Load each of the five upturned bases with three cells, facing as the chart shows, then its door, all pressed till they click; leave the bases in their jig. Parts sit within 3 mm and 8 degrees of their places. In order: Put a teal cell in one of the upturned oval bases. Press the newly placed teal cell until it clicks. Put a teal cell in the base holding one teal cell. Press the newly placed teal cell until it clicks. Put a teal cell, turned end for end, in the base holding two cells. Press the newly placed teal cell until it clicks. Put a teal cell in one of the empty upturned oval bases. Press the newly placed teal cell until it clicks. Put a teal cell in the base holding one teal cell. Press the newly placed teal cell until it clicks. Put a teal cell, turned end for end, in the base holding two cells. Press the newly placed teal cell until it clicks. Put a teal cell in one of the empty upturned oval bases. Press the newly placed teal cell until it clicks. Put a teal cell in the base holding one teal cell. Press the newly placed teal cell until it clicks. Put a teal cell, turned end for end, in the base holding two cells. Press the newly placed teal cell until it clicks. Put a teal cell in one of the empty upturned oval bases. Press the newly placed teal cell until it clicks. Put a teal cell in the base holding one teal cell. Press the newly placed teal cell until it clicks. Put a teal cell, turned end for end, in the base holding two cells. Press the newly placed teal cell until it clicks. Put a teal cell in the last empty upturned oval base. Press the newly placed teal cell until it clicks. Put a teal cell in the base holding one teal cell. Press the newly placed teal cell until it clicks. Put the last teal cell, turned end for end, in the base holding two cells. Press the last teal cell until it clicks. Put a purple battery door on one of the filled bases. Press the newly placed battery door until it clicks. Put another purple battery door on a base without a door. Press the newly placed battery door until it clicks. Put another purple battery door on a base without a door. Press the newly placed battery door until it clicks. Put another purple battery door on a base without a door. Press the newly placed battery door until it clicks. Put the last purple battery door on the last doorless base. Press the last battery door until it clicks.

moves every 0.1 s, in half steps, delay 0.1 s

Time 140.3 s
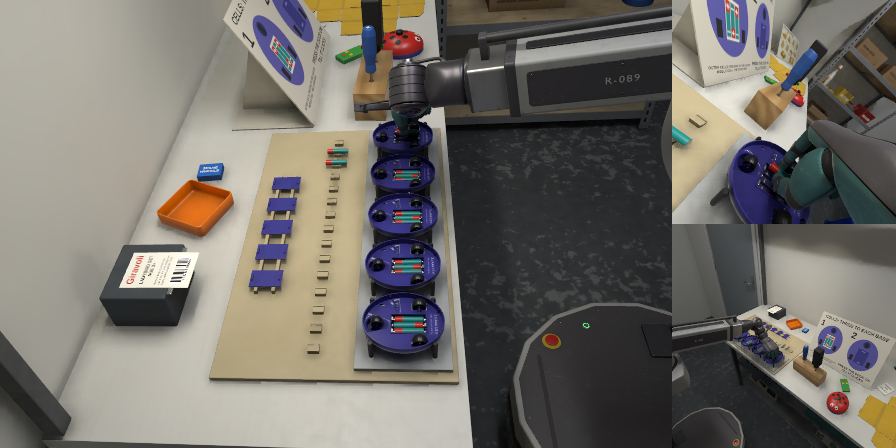C544 R518683501501599514510486599000t515539621i516561622m506533574r492529567l483531560e542632461

R499498502494500501500t500499500i500500499r500500501l501500500
R499498504489500501500i500501500r499500500l500500499
R499496504483500502500t500499500r500500499l499500500
R498494503484500500500t500499500i500502500r500500499l500500501
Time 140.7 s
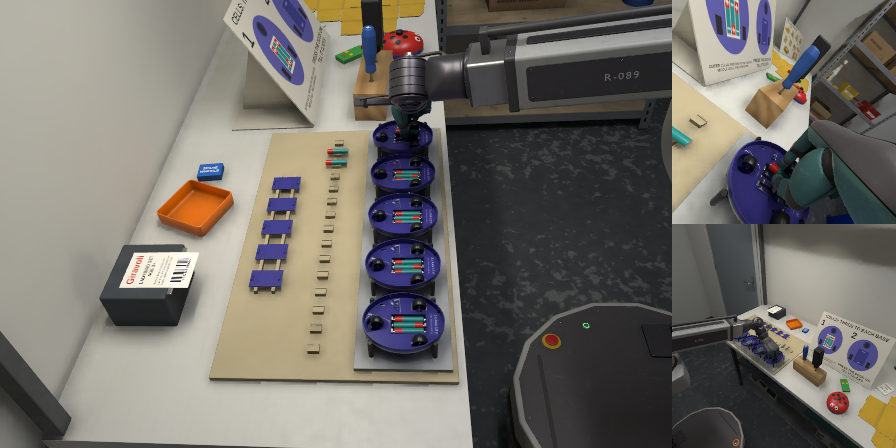C544 R518682501500600504510496599000t515538621i516562622m507533574r492529567l483531559e543629464

R499494502487502500500t500497500i500503500l501500501
R499490494486506502500t500492500i500505500m500500505r500500503l500500502
R500488487483510502500t500491500i500505500m500502507r499500505l499501505
R500490484483512502500i499504500m500502506r499500505l499501506
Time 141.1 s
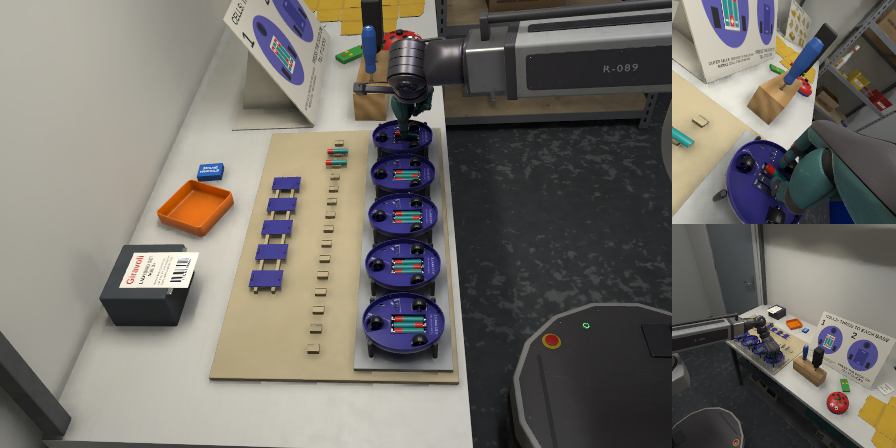C544 R518680499499600493515507599005t515530621i516567622m507534579r492529571l482531563e542625467

R499494482486510502500t500496501m500502505l500501505
R499500489492506501500i499500501r500501503
R498504499m500501503r500501503l500501502
R499512502m500501503l500501502
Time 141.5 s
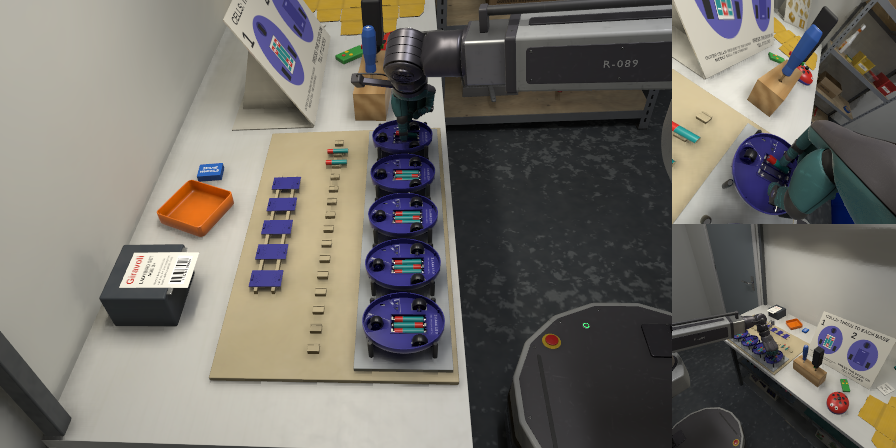C544 R518680497498599488519512597009t515527622i515568623m507535584r492530576l482532567e542623468

R499518502m500501503r500502503l500500504
R499520502
R500520500l500500502
R498518499l500500501
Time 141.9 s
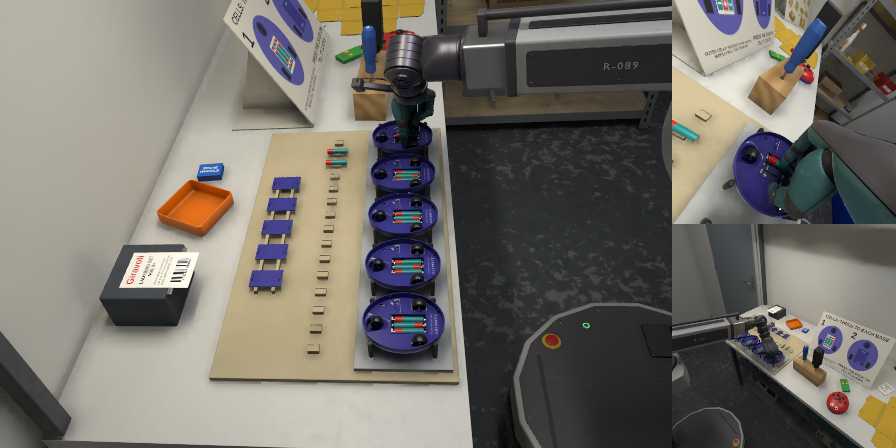C544 R518682497497599489519511597009t515527622i515566623m507536586r492531578l482532570e542626468

Ri500503500
R498502499
R498490499i500504500
R499480502t500498500i500505500m500500501
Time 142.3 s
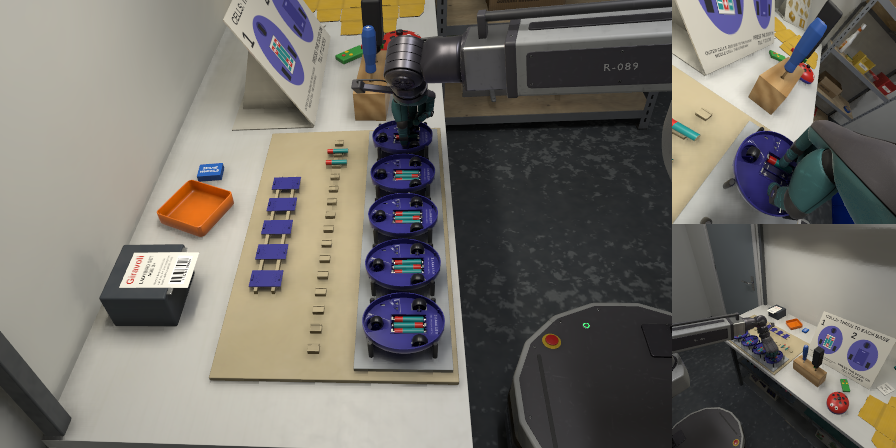C544 R518682497498599489519512597010t515527622i515568623m507536586r492532578l482532570e542625468

R499478502i500503500
Ri500501500
Ri500499500
hold
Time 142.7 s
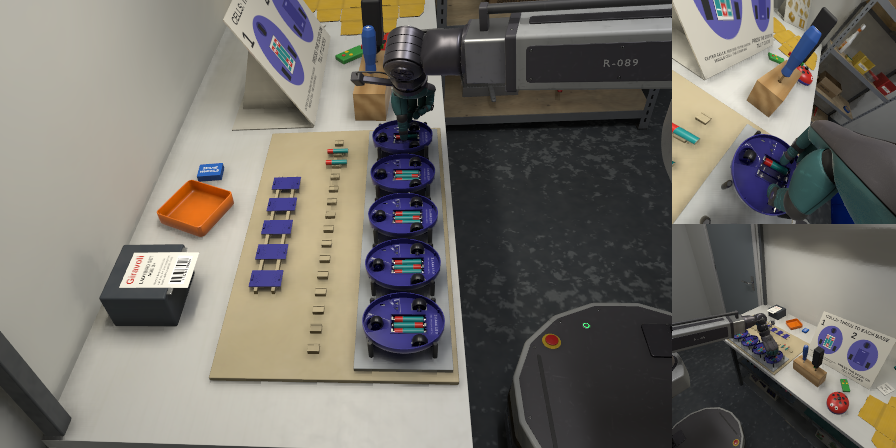C544 R518679497498599488519512597013t515526622i515570623m507536587r492532578l482532570e542623468

hold
R497492500500484500500t500503500
R493484499501464498500i500497500
R484482498503442500500
R474484497502426501500t500503499i500499500
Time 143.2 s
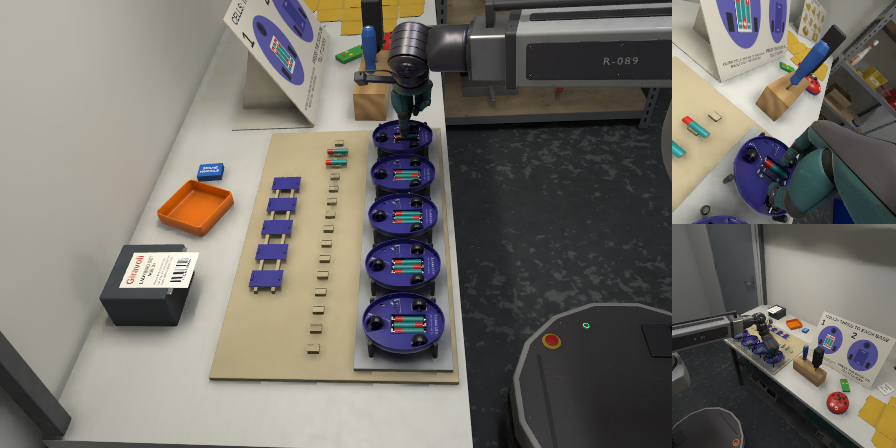C544 R517676497501599489493511599009t515528622i515568623m507536587r492532578l482532570e545621468

R467488497502416501500t500507498i500495499m500499497r500499497l501500498
R461492495503412502500t500499500i500499500m499500500r499500500l501500500
R459496494503412502500
R458498495502412504500t500496501m500501501r500500501
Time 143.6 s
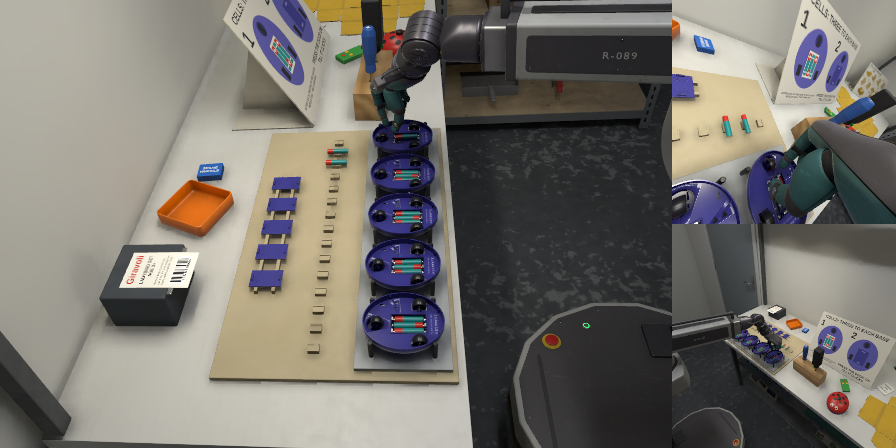C544 R508674495507600494429509569007t515529622i515566623m506536587r491531578l482532570e550619472

R457502494501410506500l500501501
R455504496501408506500
R455506496499410504500
R455506496498410503500
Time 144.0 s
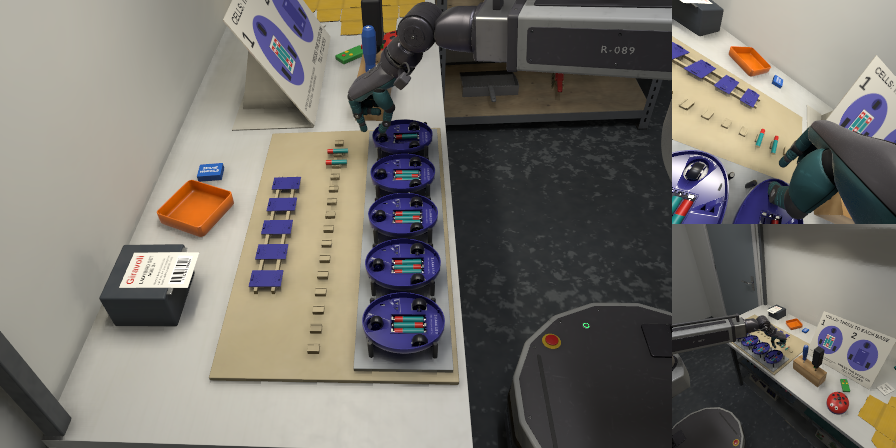C544 R500674495507600500402507517008t515528622i515567623m506536587r491531579l482532570e547620483

R457508494496408505500
R455510496496408505500
R455514496496410505500
R458514495495410503500
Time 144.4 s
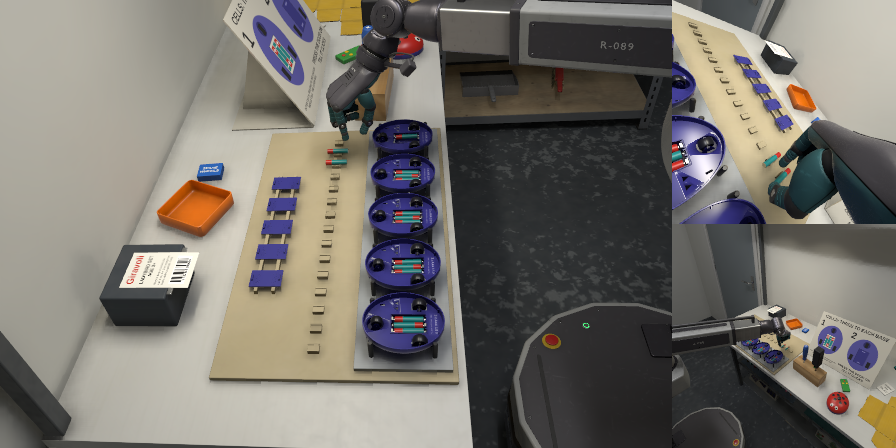C544 R490677493503600503413504450008t515528622i515567623m506536587r491531579l482533570e533623497

R461516495494410501500
R462518496494412501500
R467520497494418501500
R474520497496428499500
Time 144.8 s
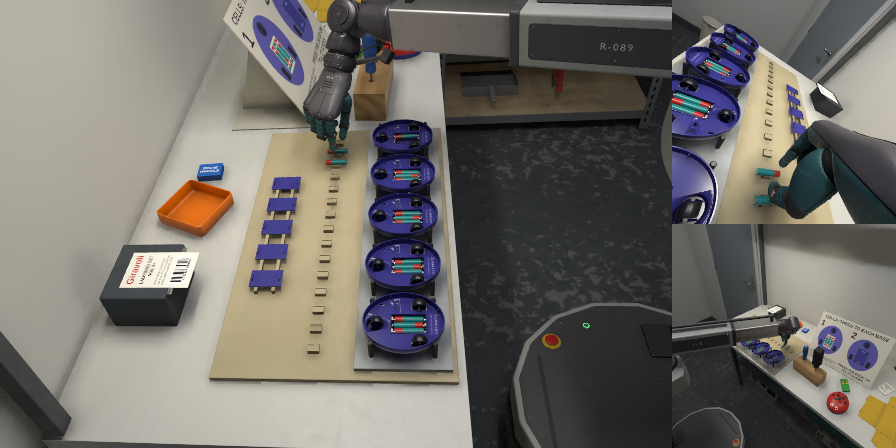C544 R482680492500600502462502408008t515528622i515567623m506536587r491531579l482533570e512627507

R484516498496444499500
R493512499497460500500
R497508500498478499500
hold
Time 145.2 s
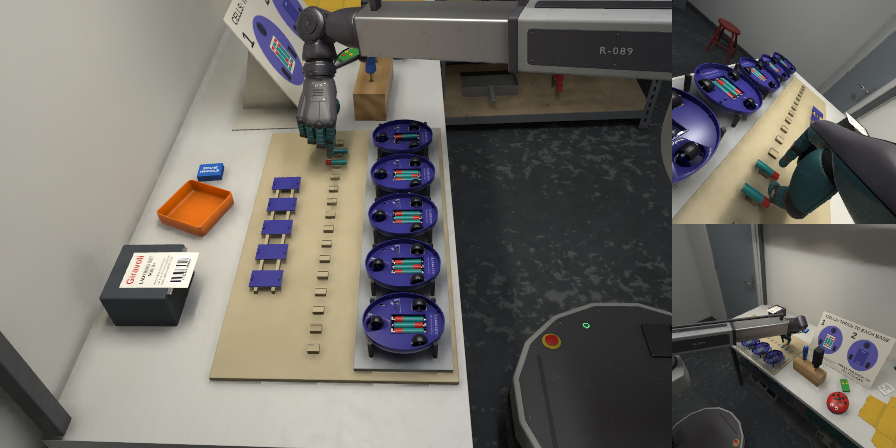C544 R480683492500600500493500400008t515528622i515567623m506536587r491531579l482533570e501630509

hold
hold
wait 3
R501506493t500503500i500497500r500500499
R503514487t501507498i501492499m500499497r500499496l501499498
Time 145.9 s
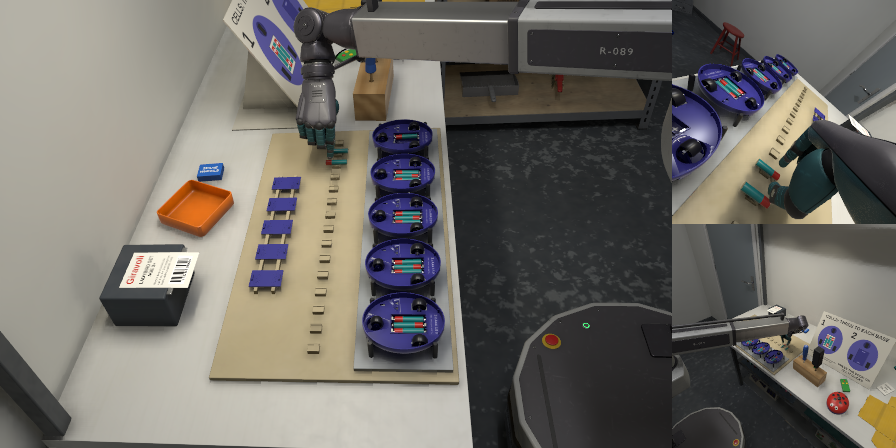C544 R480683492500600500493500400008t515528622i515566623m506536587r491531579l482533570e501630509

R503520490t500502500i500498500m500499500r500500499l501500500
R501524496502502501500i500499500m500500501l500500501
R500522497t500500501
R498516499500500500500t500501500
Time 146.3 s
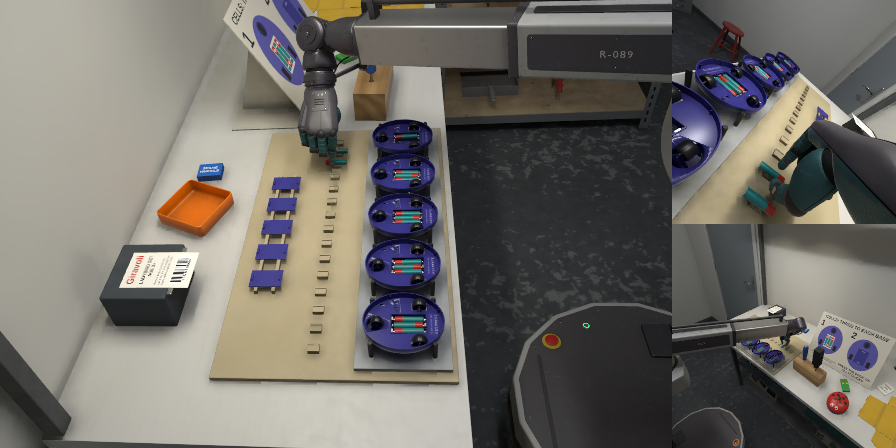C544 R481688490500600500492500400003t515531622i516562622m506536586r492531578l482532570e502634507

hold
R500502500
Rt499501500i500498500
Rt500504500i501495499
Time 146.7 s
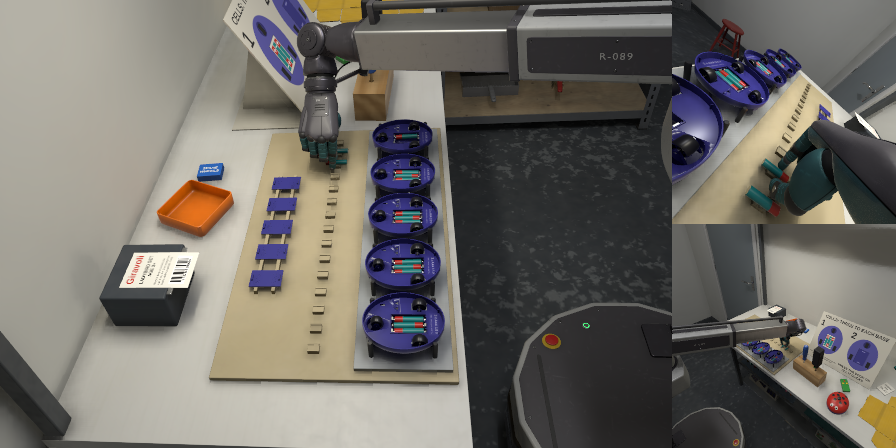C544 R481689490500600500492500400002t515532622i516562622m506536587r492531578l481532570e502635507

Rt500504500
Rt500504500i501496499
Rt500504500i500502500
Rt500502499i499500500
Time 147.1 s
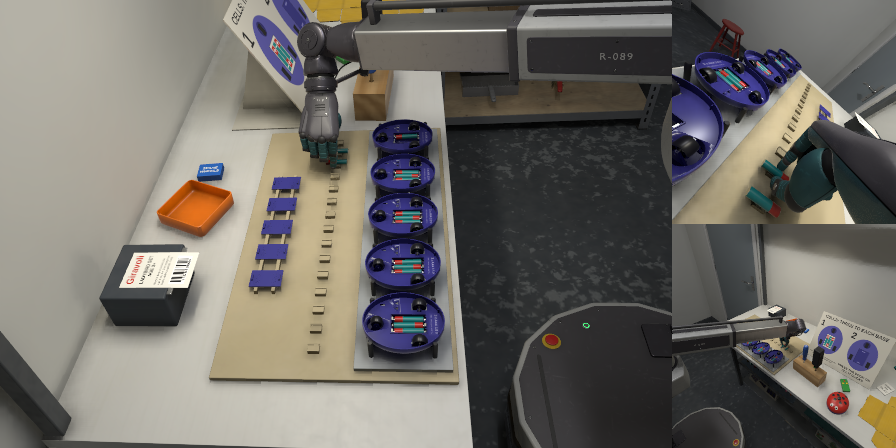C544 R481689490500600500492500400000t515536622i517559622m506536587r492531578l481532570e502635507

Rt500505498i500495499m500499496r500499496l501500497
Rm500498496l502499496
Rt501506498i501494499m500498496r500499496
Rt501507498i501494499m500498496r500499496l502499496
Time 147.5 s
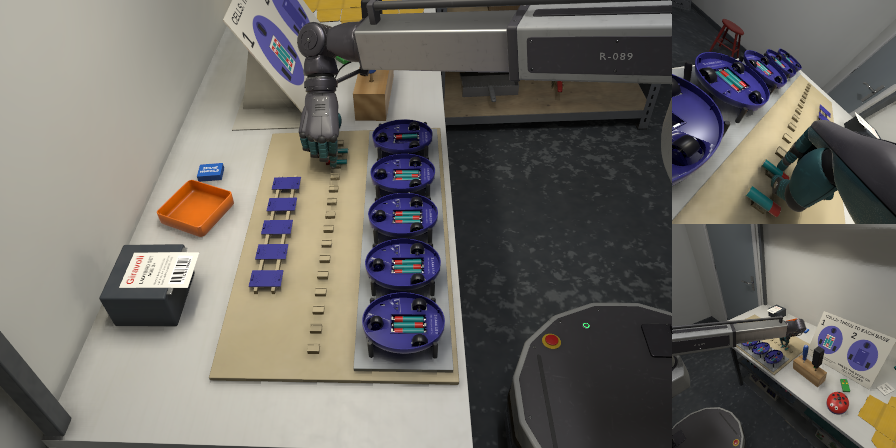C544 R481689490500600500492500400000t515537621i516558622m506535583r492530575l483531567e502635507

Rm500498496r500499496l501499496
Rm500499496r500499496
Rm500499496r500499496l501500498
R499500502
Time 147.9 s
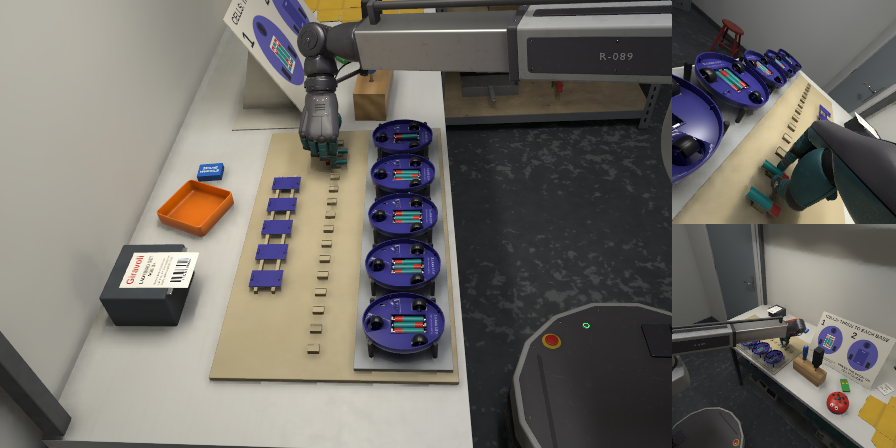C544 R481689490500600500492500400000t515537622i517558621m506533578r492529571l483530562e502635507

R499492502t501507498m500500497r500500496l501501498
R502482501
R513468503
R531456506
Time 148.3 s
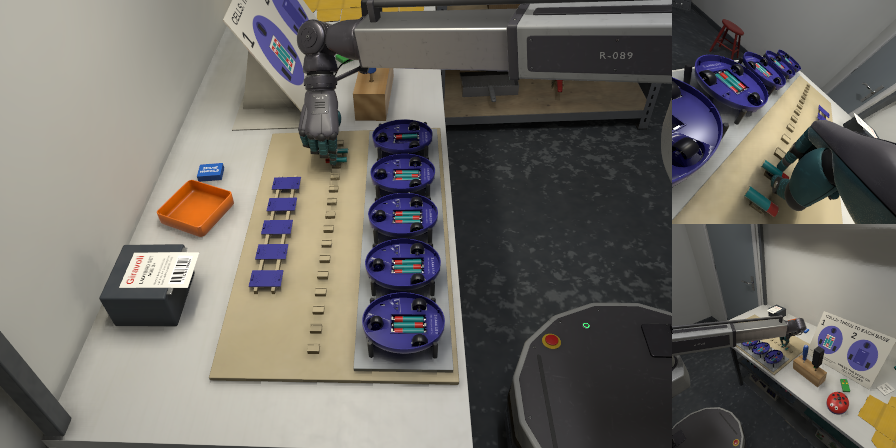C544 R481687490500600500492500400000t515537622i517558621m506533575r492529568l483531560e503632507

R558454510
R580458514
R592466516
R595476518
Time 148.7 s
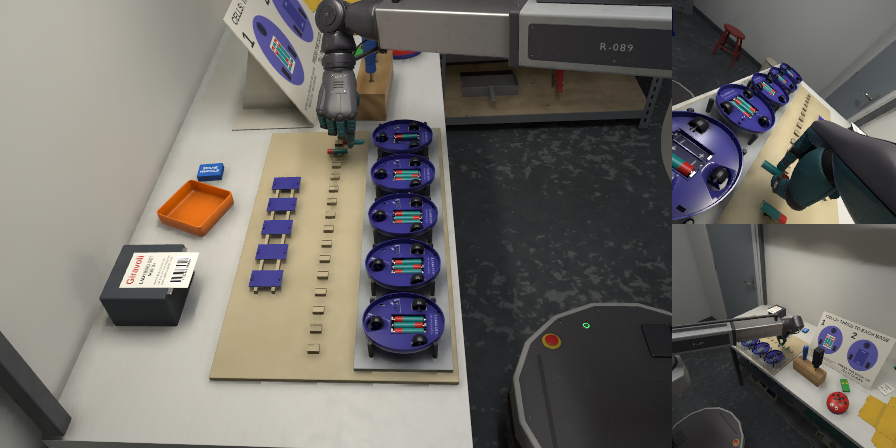C544 R496677493499600500492500400000t515537622i517558621m506533575r492529568l483531560e519623509

R589486516500498497500
R577496515
R557508512
R537514508
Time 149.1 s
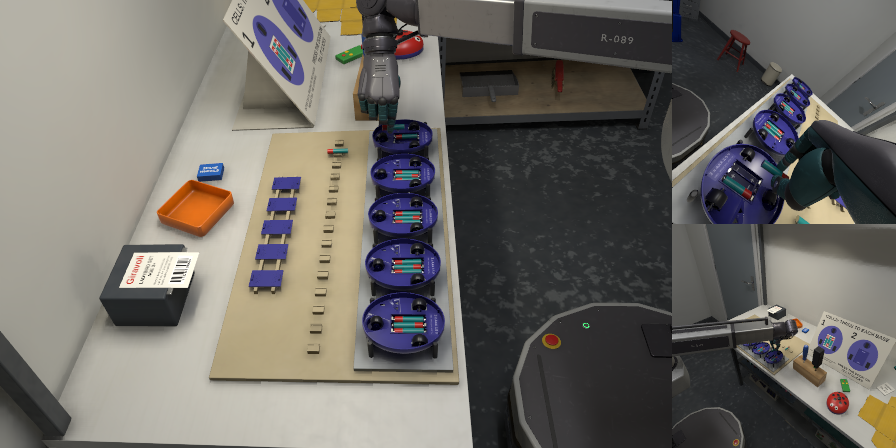C544 R515675496500600500493500400000t515537622i517558621m506533575r492529568l483531560e535622510

R518510504
hold
R497502500
R497502500
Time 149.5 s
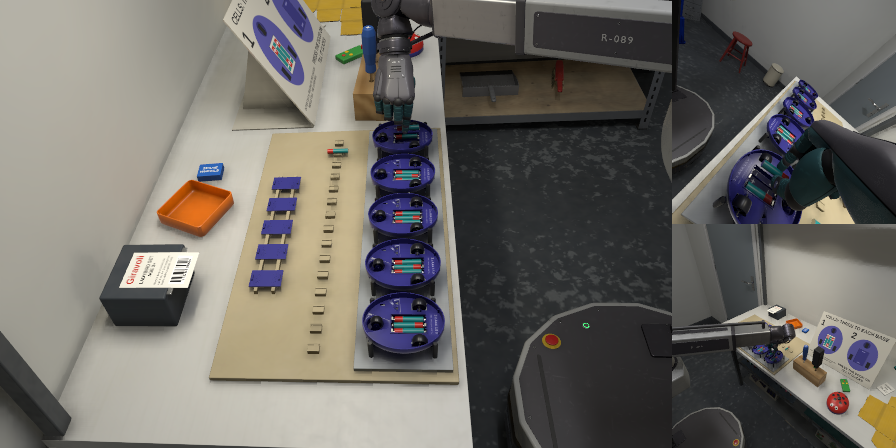C544 R518676497500600500493500400000t515537622i517558621m506533575r492529568l483531560e537623511

hold
hold
hold
R497508500492504501500
R494516501483508502500
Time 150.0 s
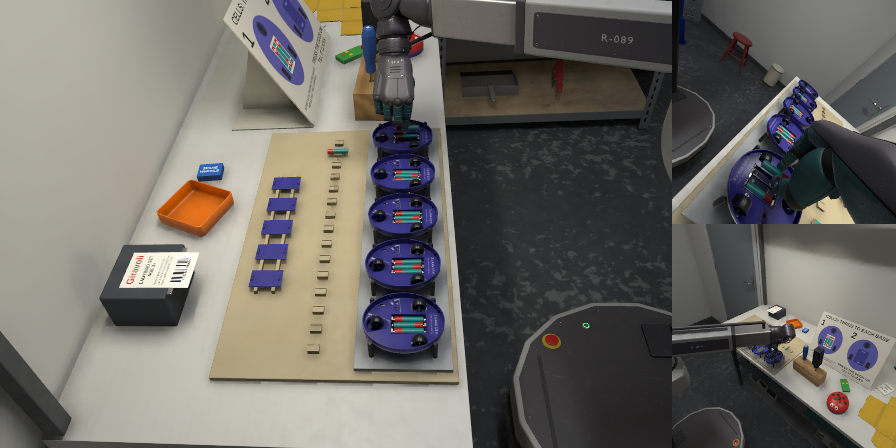C544 R518677496500600498492498400000t515537622i517558621m506533575r492529568l483531560e537625511

R496522502480508502500
R498524503483506502500
R497522500
R498516499
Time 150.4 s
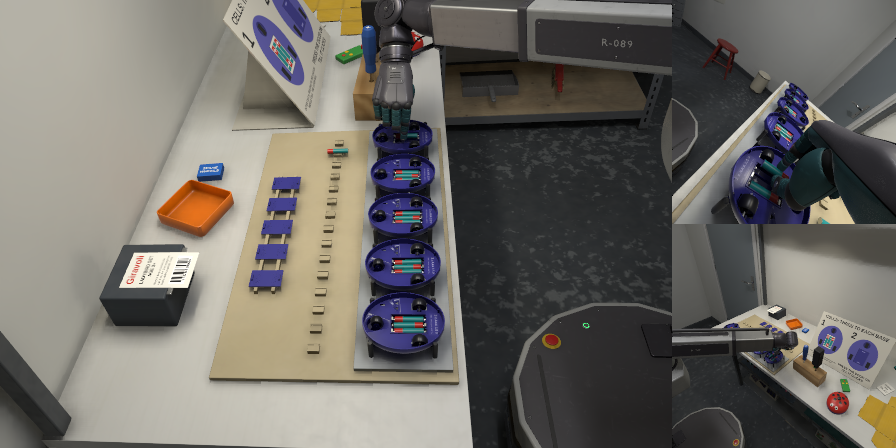C544 R517682496498599486487486402000t515537622i517558621m506533575r492529568l483531560e537632516

hold
Rt501506498i500496499m500500499r500500498
R497500500503500500500t500502500i500499500r500500499
R498498499506500499500t500499500i500501500m500500501r500500501l500500501
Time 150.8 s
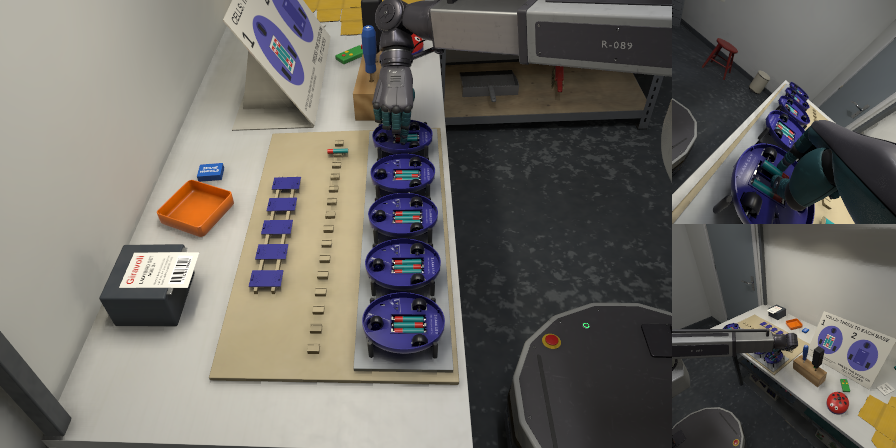C544 R517683496498599487487487402000t515537622i516558621m506533575r492529568l483531560e538632516

R498496499511500499500m500500501r500500501l500500501
R497496498517500498500t500499499i500501500l501500500
R498496496516500500500i500501500r500500499l500500499
R500494500513498500500t500497500i499503501
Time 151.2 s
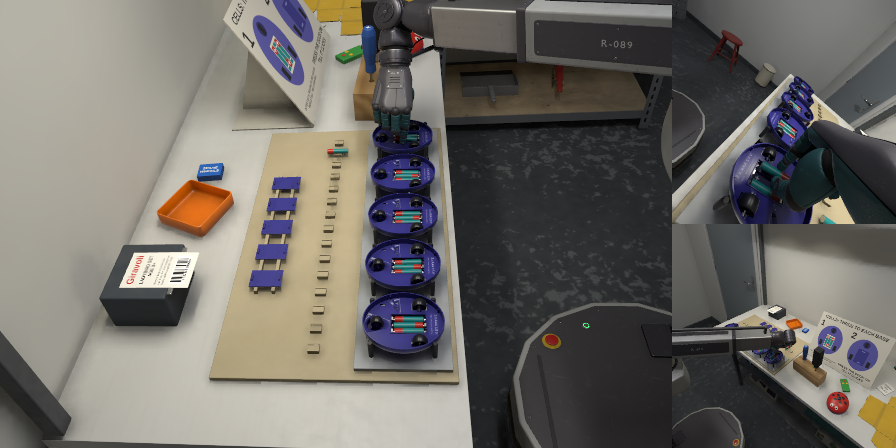C544 R517682496499600497487497401000t515536622i516560622m506533576r492529569l483531560e537629511

R501488506514490498500t500494500i499506501m500501504r499500503l500500502
R502486514515480497500t500492500i499508501m500502507r499501507l500500503
R502490520517476498500t500494500m500502508l500499506
R501494521516480500500m500501503r500502505l499501508
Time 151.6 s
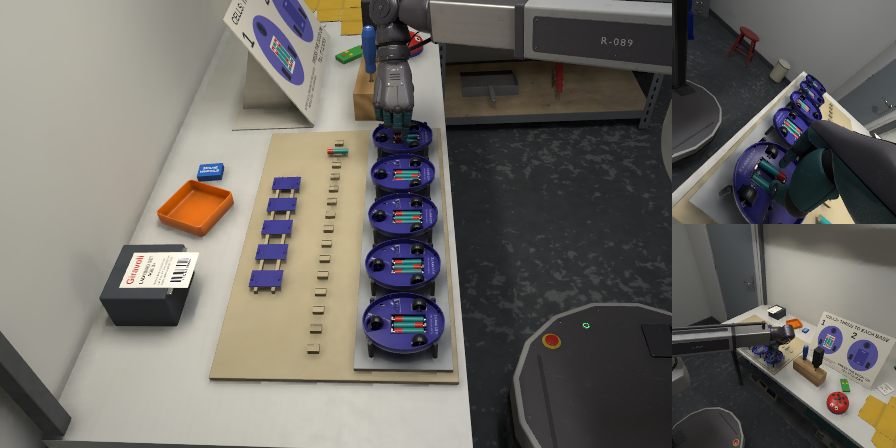C544 R518680499500600509500509400008t515528622i515567623m506535582r491530574l483530563e535624509

R501500511507488501500m500501504r500501503l499502507
R500504503m500501503r500501502
R500512500m500501503r500500501l500501502
R500518500l500500502
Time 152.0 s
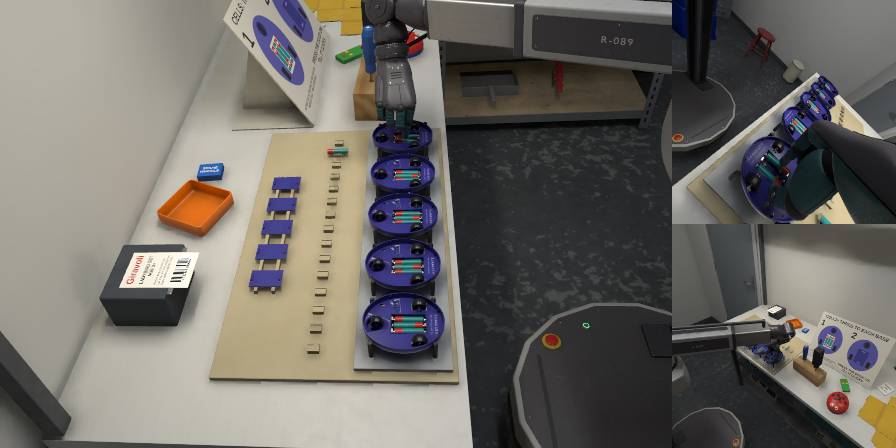C544 R518680501499599512505512401010t515527622i515568623m506536586r492531577l482532569e534625509

R497518500
R497518500
R499516502
hold
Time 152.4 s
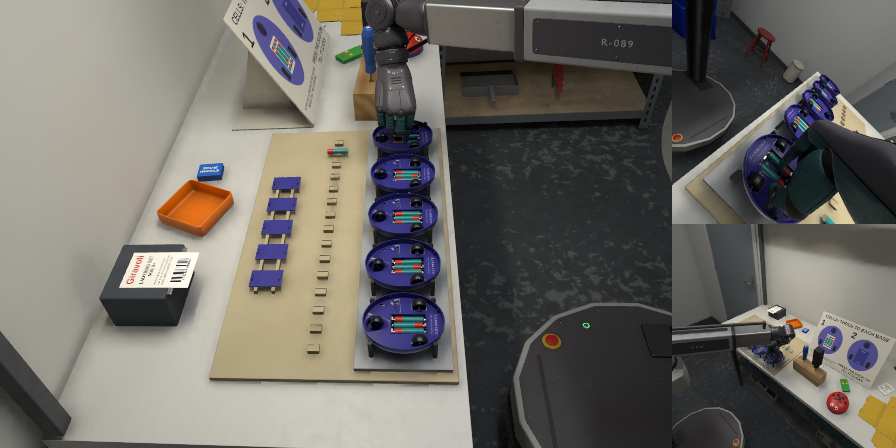C544 R518682500499599511505511401009t515527622i515566623m506536586r492531578l481532571e534627509

R499502502
R499488502t500499500i500503500
R499480502t500498500i500504500
R499480502
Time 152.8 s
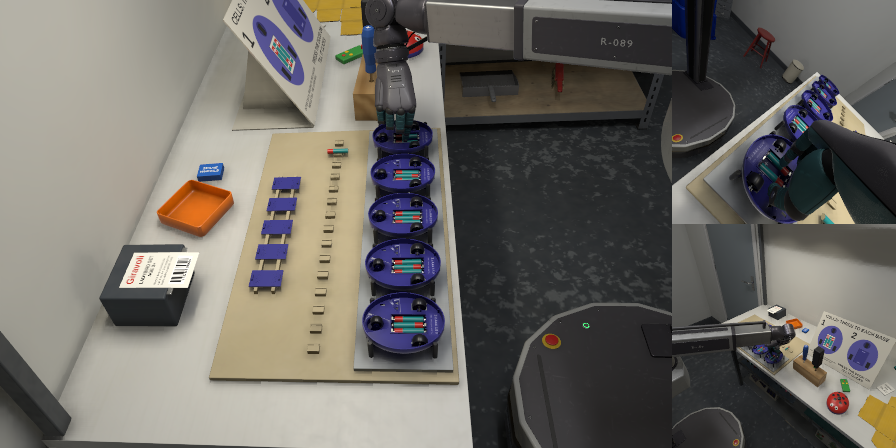C544 R518680501499599512505512401012t515526622i515569623m506536586r492531578l481532571e534624509

R500488500i500501500
hold
hold
R497500500
hold
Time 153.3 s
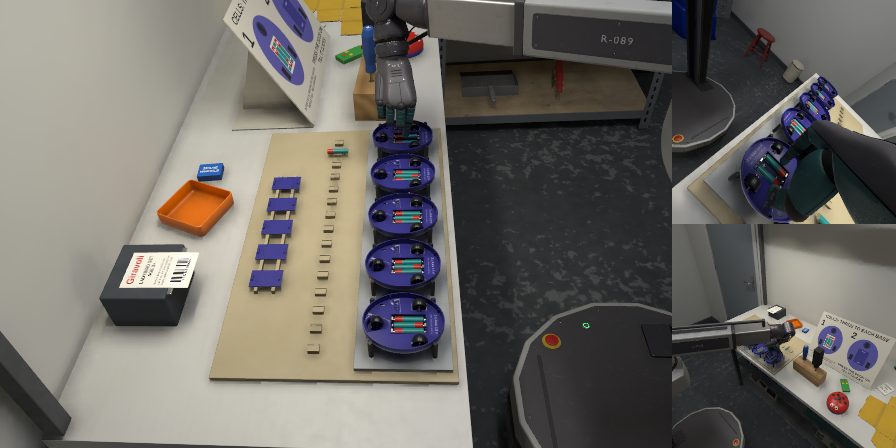C544 R518679501499599512505512401013t515525622i515570623m506536586r492531578l481532571e534623509

hold
R484486500498502499500t500503500i500497500
R469472501496504499500t501504499i501495499m500500499r500500499l501500499
R440478502496506499500t500501500i500498500m500500501r499500500l501501500
R413490501493508499500t500501500i500499500m500500501
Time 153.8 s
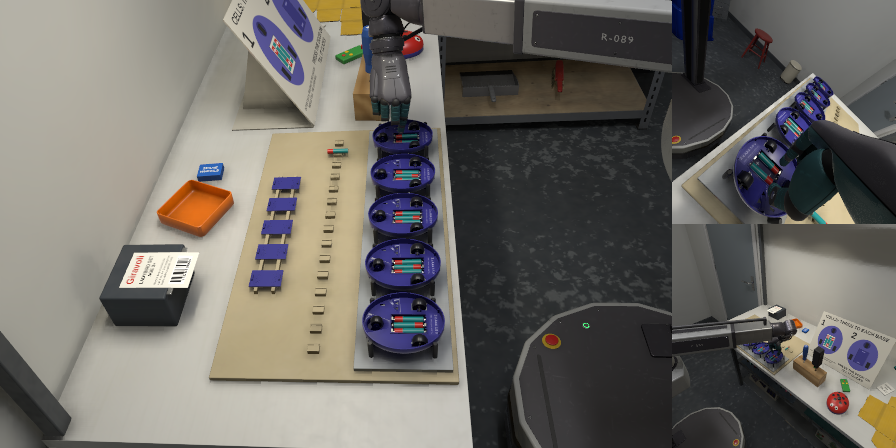C544 R513675501500599510503510401008t515528621i516566623m506536586r492531578l482532570e528620510

R398504501492508501500t500504499i500495499m500499498r500499498l501500499
R396516503492508501500t500500501i499500500m500501500r501500500l500500501
R405526502492508501500t500501500i500499500m500501500l500500501
R418532502493508502500t501504499i501496499m500499498r500499497l501500498
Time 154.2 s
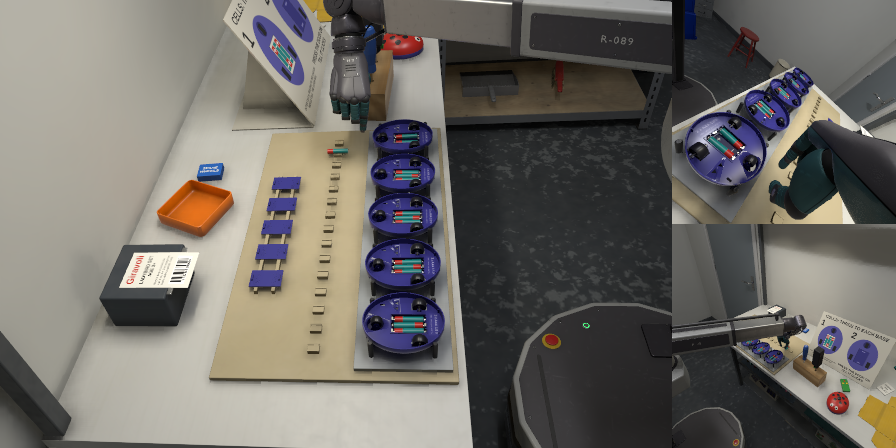C544 R492676501501600504497504400007t515529622i515565623m506536586r492531578l482532570e508624515

R442532503494508501500t500501500i500501500m500500501r499500500l501500500
R466530501496506502500t500498501m500500501
R486520499
R496506499
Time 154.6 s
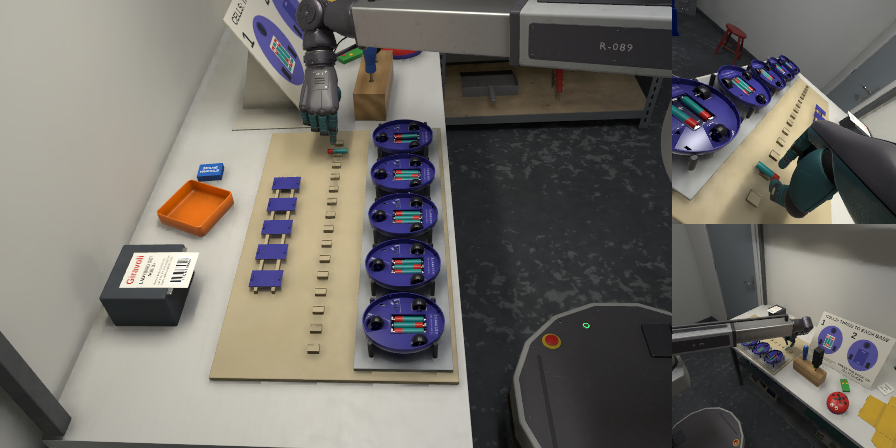C544 R481683501501600500492500400007t515530622i515566623m506536587r491531578l482532570e501630517

R500500500500500500500
hold
hold
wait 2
R506506495t500502500
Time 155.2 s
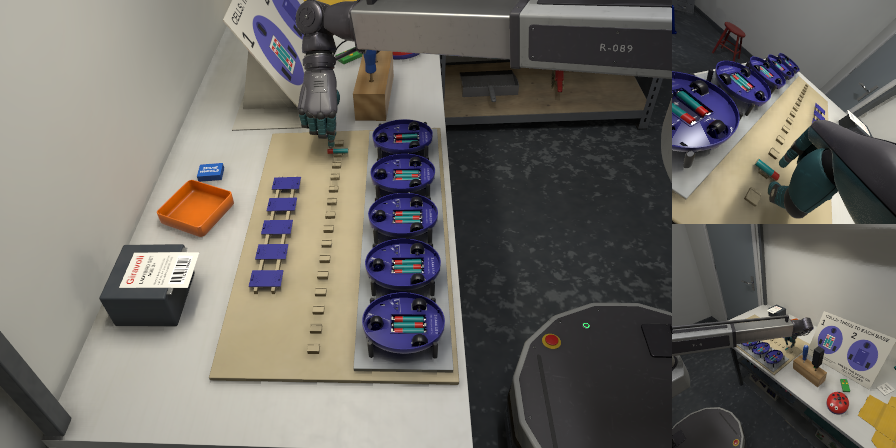C544 R481683501500600500492500400008t515528622i515566623m506536587r491531578l482532570e501630517

R514512488t500504499r500500499
R511520489t501508498i501496500m500499496r501499496l501500498
R506524495t500502500i499500500m499500500r500500499l500501501
R502522497t500500501i500498500m500500501
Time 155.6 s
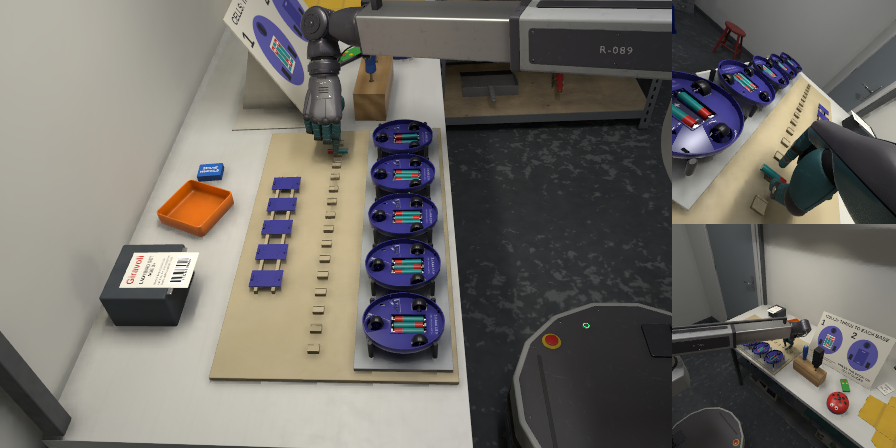C544 R483688499500600500492500400002t516533621i515565623m506536585r491531577l482532569e503633515

R500516500t500499500i499500500
R500508500t500506498i501494499m500499498r500499498l501500499
Rt499500500i500498500m500501500r501500500l501500501
Rt500502499i501496499m500500499r500500499l501500500
